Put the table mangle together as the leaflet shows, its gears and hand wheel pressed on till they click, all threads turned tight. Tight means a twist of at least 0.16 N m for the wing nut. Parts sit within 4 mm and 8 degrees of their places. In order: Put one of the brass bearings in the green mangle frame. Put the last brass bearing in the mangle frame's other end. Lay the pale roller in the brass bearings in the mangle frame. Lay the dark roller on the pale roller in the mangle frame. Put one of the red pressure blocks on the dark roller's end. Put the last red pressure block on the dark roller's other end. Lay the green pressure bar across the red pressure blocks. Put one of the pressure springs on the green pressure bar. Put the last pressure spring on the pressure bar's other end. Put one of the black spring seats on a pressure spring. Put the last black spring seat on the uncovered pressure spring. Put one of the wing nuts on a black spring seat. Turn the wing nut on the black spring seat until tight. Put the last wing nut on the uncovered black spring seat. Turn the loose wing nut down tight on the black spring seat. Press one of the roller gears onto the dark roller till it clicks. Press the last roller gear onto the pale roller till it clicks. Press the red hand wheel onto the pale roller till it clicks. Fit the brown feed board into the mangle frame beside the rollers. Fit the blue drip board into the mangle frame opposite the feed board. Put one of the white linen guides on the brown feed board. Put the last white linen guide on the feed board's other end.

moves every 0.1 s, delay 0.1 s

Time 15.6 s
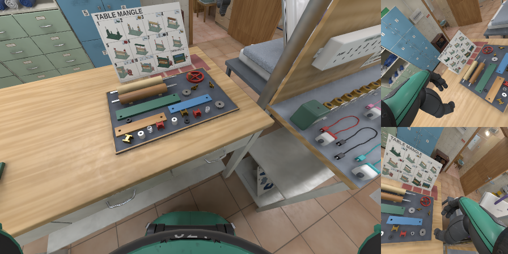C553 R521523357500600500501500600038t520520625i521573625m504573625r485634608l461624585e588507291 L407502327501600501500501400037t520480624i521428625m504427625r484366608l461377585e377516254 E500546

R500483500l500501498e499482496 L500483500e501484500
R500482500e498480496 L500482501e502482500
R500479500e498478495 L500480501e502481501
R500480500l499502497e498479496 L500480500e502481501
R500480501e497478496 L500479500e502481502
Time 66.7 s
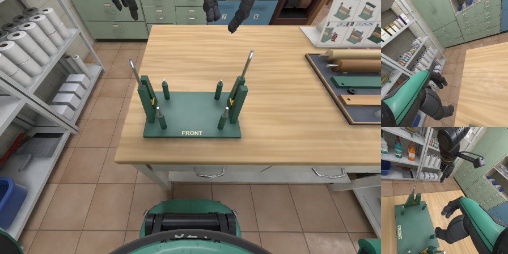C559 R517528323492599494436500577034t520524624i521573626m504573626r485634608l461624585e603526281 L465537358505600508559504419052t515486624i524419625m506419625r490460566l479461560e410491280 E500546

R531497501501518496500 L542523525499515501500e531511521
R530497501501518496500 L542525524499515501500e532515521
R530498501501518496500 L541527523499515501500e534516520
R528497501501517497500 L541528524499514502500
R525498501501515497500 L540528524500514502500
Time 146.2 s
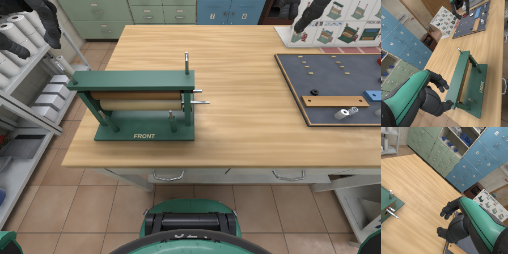C559 R546525318500600501493499600026t515526624i523567626m506567626r490540567l479539560e617510260 L444529306499600500430500429026t515474624i524433625m506433625r490460566l478461559e372522239 E500546

R536498500499499500500 L539503507500519499500
R525498501 L539503507500519500500e514498538
R513499501 L539503507500519500500e517497538
L540502506500520499500e520499538
L540502506500520499500e522500537
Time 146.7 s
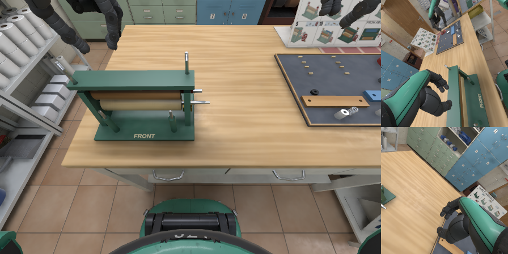C559 R560524318500600500492500600026t515527624i523567626m506568626r490540567l479539560e623515249 L465530310499600500409499458026t515474624i524433625m506433625r490460566l478461559e380521260 E500546

L540503507500519500500e526499537
L540503507500519500500e528499535
L540502507501519499500
L540502506501519499500
L540502506500520500500
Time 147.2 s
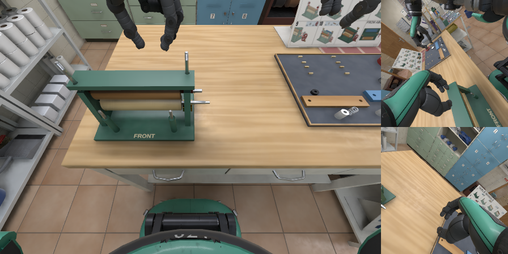C559 R560524318500600500492500600026t515527624i523567626m506568626r490540567l479539560e623515249 L487532313500600500400500492026t515474624i524433625m506433625r490460566l478461559e394521279 E500546

L540503506500520500500
L540503507500519499500
L540503507500519499500e542498521
L540503506500519500500e544496518
L537502506501518500500e542496514
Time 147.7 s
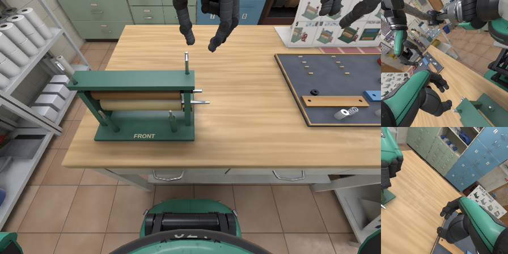C559 R560524318500600500492500600026t515527624i523567626m506568626r490540567l479539560e623515249 L506534316500600500403500525026t515474624i524433625m506433625r490460566l478461559e416521293 E500546

L533503505501516500500
L525502504500513499500
L518502503500509499500
L509501501
hold
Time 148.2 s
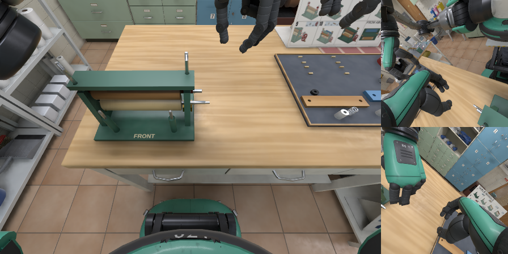C559 R560524318500600500492500600026t515527624i523567626m506568626r490540567l479539560e623515249 L522535319501600500413501550026t515474624i524433625m506433625r490460566l478461559e435520298 E500546

hold
L499499500500500500500
hold
hold
hold
B500496500
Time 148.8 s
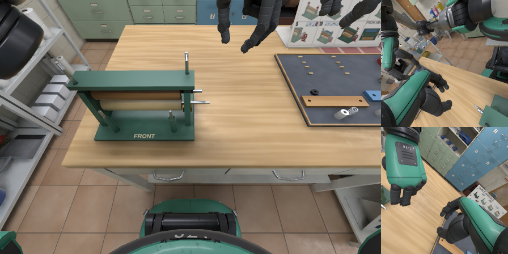C559 R560524318500600500492500600026t515527624i523567626m506568626r490540567l479539560e623515249 L522535319501600500413501550026t515474624i524433625m506433625r490460566l478461559e436520299 E500546

B500490500
B500482500
B499474500
B499466500
B499460500
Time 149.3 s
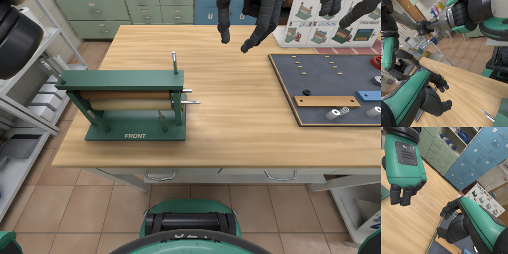C559 R560524318500600500492500600026t515527624i523567626m506568626r490540567l479539560e622515249 L522535319501600500413501550026t515474624i524433625m506433625r490460566l478461559e434520299 E500546

B500454500
B500449500
B499445500
L502500500 B499441500
B499438500
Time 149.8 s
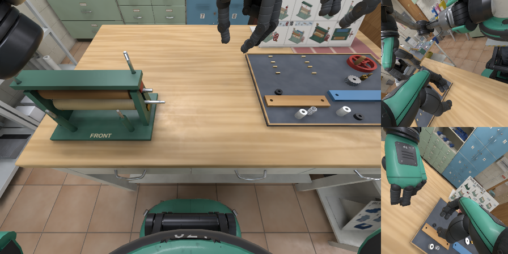C559 R560524318500600500492500600026t515527624i523567626m506568626r490540567l479539560e621515249 L522535319501600500413501550026t515474624i524433625m506433625r490460566l478461559e433520298 E500546

B499437500
B499437500
B499437500
B499438500
B499441500
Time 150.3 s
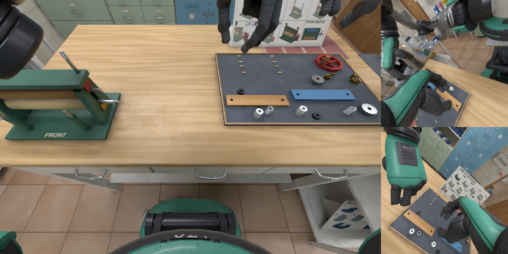C559 R560524318500600500492500600026t515527624i523567626m506568626r490540567l479539560e620515249 L522535319501600500413501550026t515474624i524433625m506433625r490460566l478461559e432520299 E500546

B499445500
B499449500
B500454500
B500460500
B499466500
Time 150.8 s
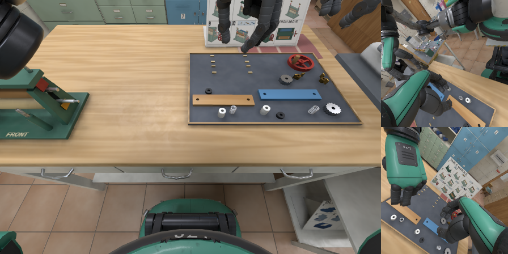C559 R560524318500600500492500600026t515527624i523567626m506568626r490540567l479539560e621515249 L522535319500600500413500550026t515474624i524433625m506433625r490460566l478461559e433520299 E500546

B499473500
B500481500
B500489500
hold
hold
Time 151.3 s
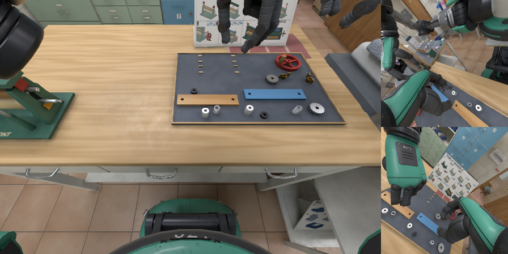C559 R560524318500600500492500600026t515527624i523567626m506568626r490540567l479539560e623515249 L522535319500600500413500550026t515474624i524433625m506433625r490460566l478461559e435520299 E500546

hold
hold
hold
hold
hold
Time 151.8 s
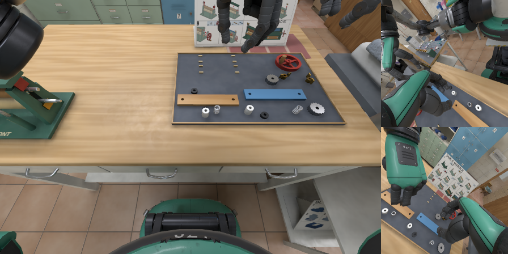C559 R560524318500600500492500600026t515527624i523567626m506568626r490540567l479539560e623515249 L522535319501600500413501550026t515474624i524433625m506433625r490460566l478461559e436520299 E500546

L499510500
L500522500
L500534501
L500540502
L500544502e492521499
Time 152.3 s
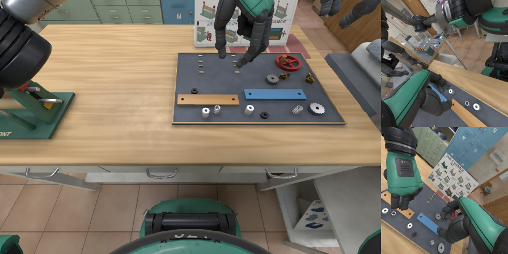C559 R560524318500600500492500600026t515527624i523567626m506568626r490540567l479539560e623515249 L522546319500600500413500550026t515474624i524433625m506433625r490460566l478461559e434524299 E500546

L500544502501500500500e492519498
L500541501e494518498
L500534501e496516498
L500526500e497513498
L500518500e498509498
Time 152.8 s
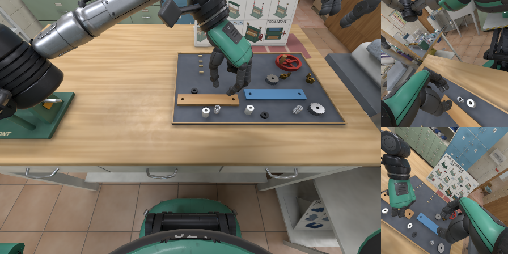C559 R560524318500600500492500600026t515527624i523567626m506568626r490540567l479539560e623515249 L522565320500600501413500550026t515474624i524433625m506433625r490460566l478461559e431534298 E500546

L500509500
hold
L500500500
hold
L500502500
L499512499
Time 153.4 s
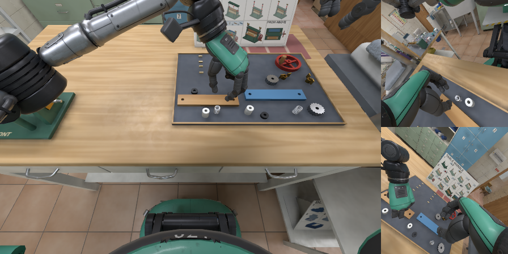C559 R560524318500600500492500600026t515527624i523567626m506568626r490540567l479539560e623515249 L522571320500600501413500550026t515474624i524433625m506433625r490460566l478461559e431537298 E500546

L498524499500501499500
L499528500
L500527500
L500523500
L500519500
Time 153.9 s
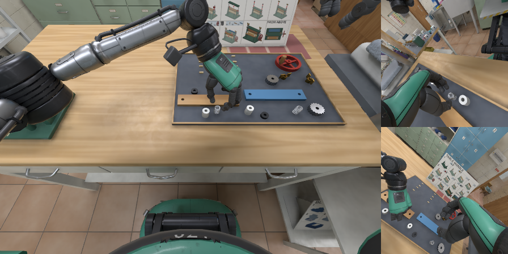C559 R560524318500600500492500600026t515527624i523567626m506568626r490540567l479539560e623515249 L522583320501600501414501551026t515474624i524433625m506433625r490460566l478461559e430543296 E500546

L500511500e498502499
L500504499
hold
hold
Lt500496500i500503500m500503500
Lt500494500i500505500m500505500
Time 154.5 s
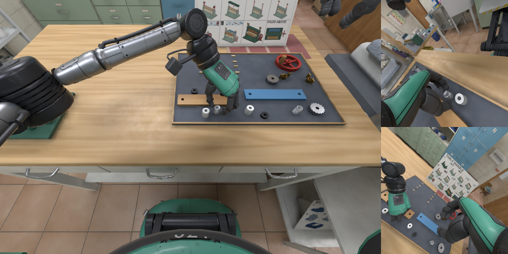C559 R560524318500600500492500600026t515527624i523567626m506568626r490540567l479539560e623515249 L522587320501600501414501551026t515474624i524433625m506433625r490460566l478461559e429544296 E500546

Li500505500m500505500
Lt500495500i500505500m500505500
Lt500496500i500505500m500505500
Lt501500500i500504500m500505500
Lt500501500i499500500m500506500
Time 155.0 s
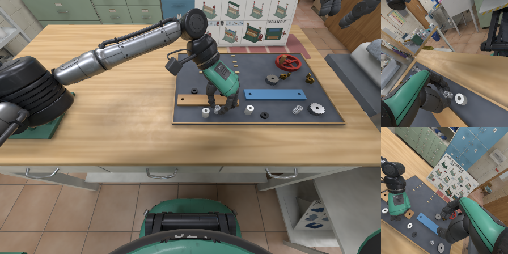C559 R560524318500600500492500600026t515527624i523567626m506568626r490540567l479539560e623515249 L522587320501600501414501551013t515468625i524439626m506441626r490460566l478461559e429544296 E500546

Lm500506500
Lm500506499
Lt501494499i500505499m500501499
Lt501490497i500507498m499502498r500499498l501500498
Lt501491498m500500499r500500497
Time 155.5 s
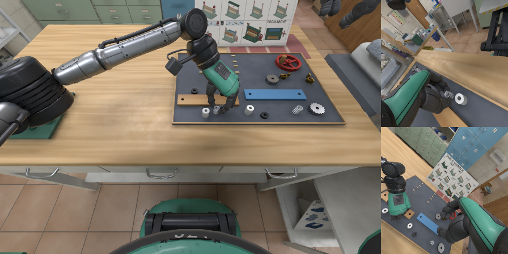C559 R560524318500600500492500600026t515527624i523567626m506568626r490540567l479539560e623515249 L522587320501600501414501551009t515468625i524440626m506447625r490460566l478461559e429544296 E500546

R502501500 L500498500m500501499l501500497
R510507500500502500500 L500488500i498507499r500500497
R521515499500504500500 L500475500i498507498r500500497l500500498
R533523499500505500500 L500463499t502493498m500501500l500500498
R540529499501506500500 L500459499t502491498i499508497r500500497l500500498
